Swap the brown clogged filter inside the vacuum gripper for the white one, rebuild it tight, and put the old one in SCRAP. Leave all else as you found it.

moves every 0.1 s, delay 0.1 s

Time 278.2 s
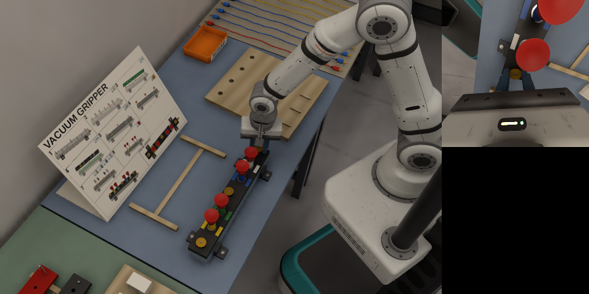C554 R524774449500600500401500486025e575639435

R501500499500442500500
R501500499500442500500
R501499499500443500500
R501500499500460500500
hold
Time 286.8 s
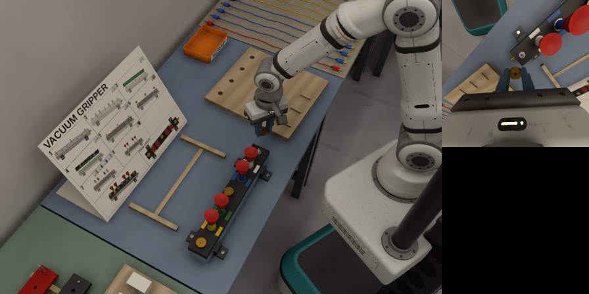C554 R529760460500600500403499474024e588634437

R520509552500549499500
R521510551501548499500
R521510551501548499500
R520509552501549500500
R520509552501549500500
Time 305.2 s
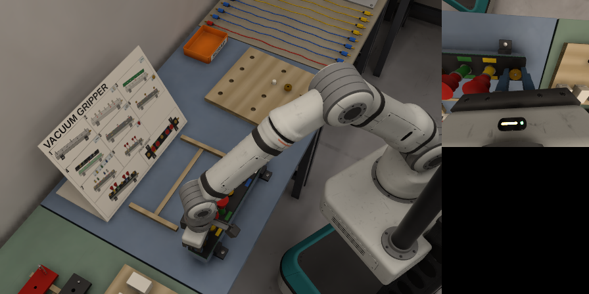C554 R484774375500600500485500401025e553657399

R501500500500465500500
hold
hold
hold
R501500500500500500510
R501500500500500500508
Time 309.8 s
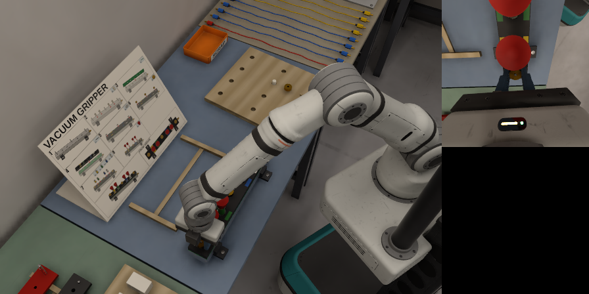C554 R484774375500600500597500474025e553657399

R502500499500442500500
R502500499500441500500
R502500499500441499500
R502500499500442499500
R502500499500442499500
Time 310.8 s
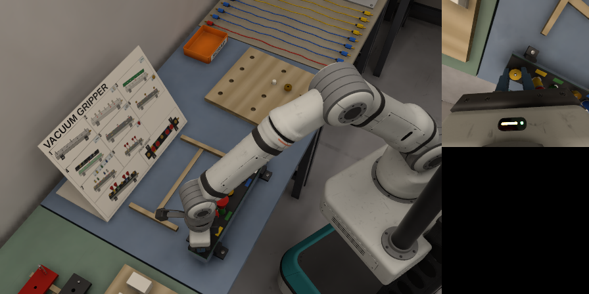C554 R484774375499600499475501597025e553657399

R502500500501441499500
R502500500501442499500
R502500500501442500500
R502500500500441500500
R502500500500441500500
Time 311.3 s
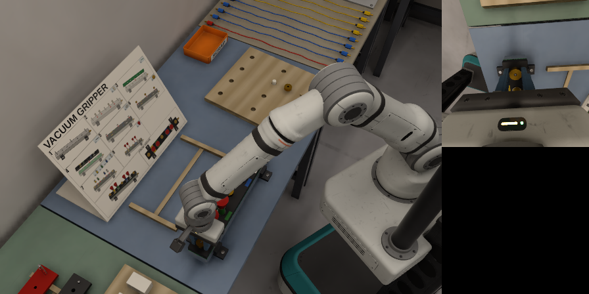C554 R484774375500600500404500526025e553657399

R502500500501442500500
R502500500501442500500
R502500500500441499500
R501500500500441499500
R501500500500442500500
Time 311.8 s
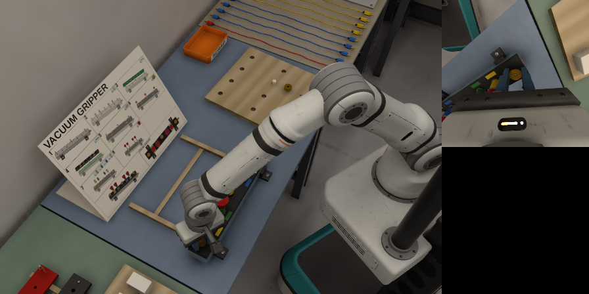C554 R484774375500600500429500429025e553657399

R501500500500442500500
R501500500501442500500
R501500500501455500500
R501500500500477500500
hold
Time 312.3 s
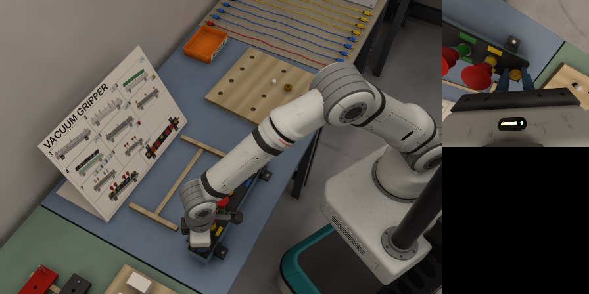C554 R484774375500600500513500401025e553657399

hold
hold
R501500500500500500510
R501500500500500500508
hold
hold
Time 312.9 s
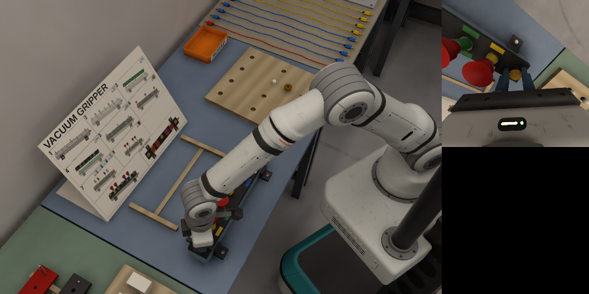C554 R485774375500600500516500401033e553657399

R500499500500513500500
R500499500500535500500
R500500500500552500500
R500500500500557500500
R500500500500557500500
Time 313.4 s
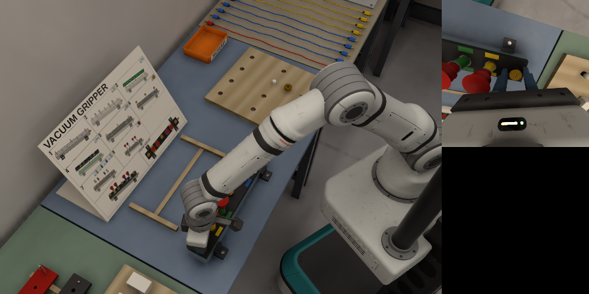C554 R485774375500600500463500407033e553657399

R500500500500557500500
R500500500500558500500
R500500500500558500500
R500500500500558500500
R500500500500558500500
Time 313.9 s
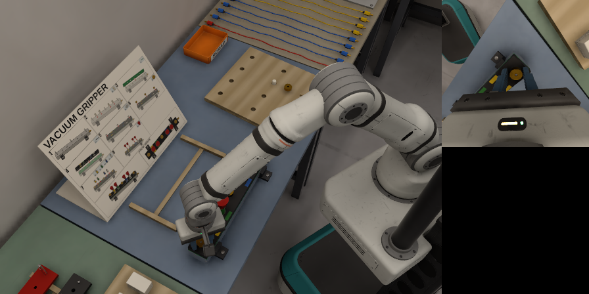C554 R485774375500600500401500485033e553657399

R500500500500557500500
R500499500500557500500
R500499500500558500500
R500500500500558500500
R500500500500557501500
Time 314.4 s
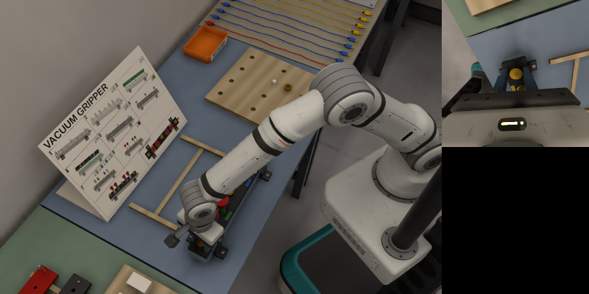C554 R485774375500600500438500579033e553657399

R500500500500557501500
R500499500499558500500
R500500500499558500500
R500500500500557500500
R501500500500557500500
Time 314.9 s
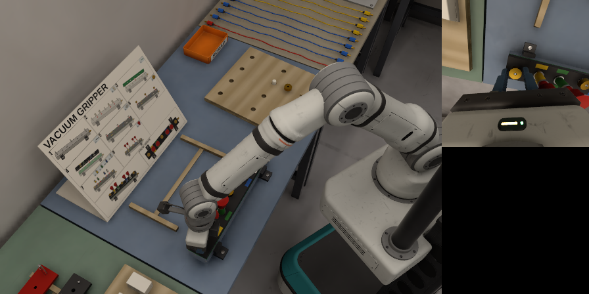C554 R485774375500600500537500593033e553657399

R500500500500558500500
R500500500500558500500
R500500500500557500500
R500500500500557500500
R500500500500558500500
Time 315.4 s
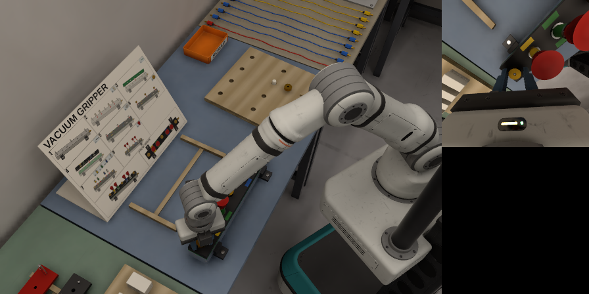C554 R485774375500600500599500515033e553657399

R500500500500558501500
R500499500500545501500
R500499500500523500500
hold
hold
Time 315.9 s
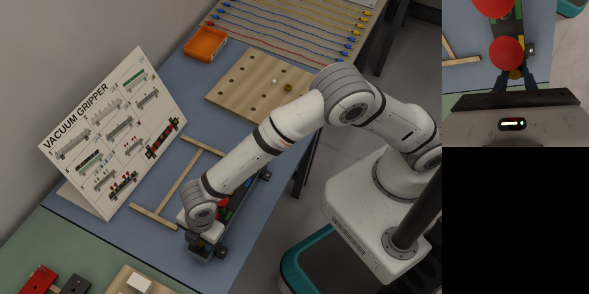C554 R485774375500600500583500445033e553657399

R500500500500499500489
hold
hold
hold
R502500500500488500500
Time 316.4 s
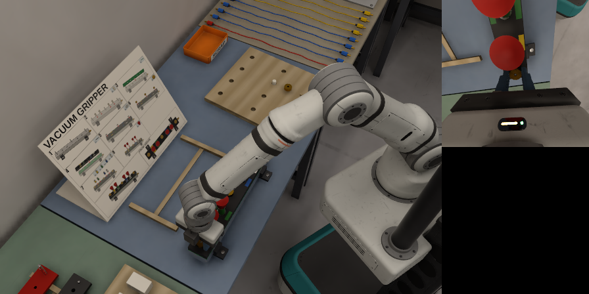C554 R484774375500600500584500445025e553657399

R502500500500466500500
R502500500500448500500
R502500500500442500500
R502500500500442500500
R502500500500442499500
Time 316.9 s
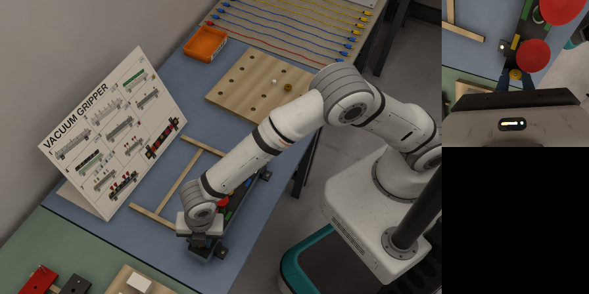C554 R484774375500600500599500515025e553657399

R502500500500441499500
R502500500500441500500
R502500500500442500500
R502500500501442499500
R502500500501442499500
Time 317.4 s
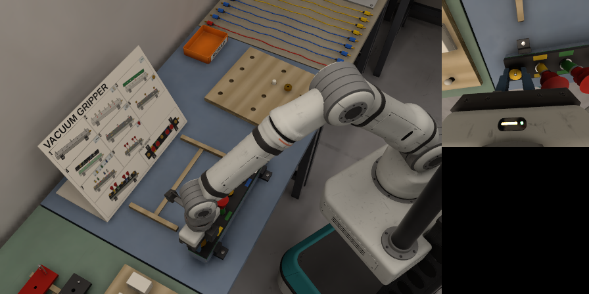C554 R484774375499600500536501593025e553657399

R502500500501441499500
R502500500500441500500
R502500500500442500500
R502500500501442500500
R502500500501441499500
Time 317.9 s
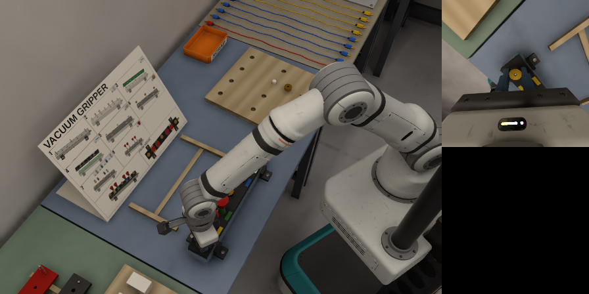C554 R484774375500600499438500578025e553657399

R502500500501441499500
R502500500500442500500
R502500500500442500500
R502500500501442500500
R502500500501441500500
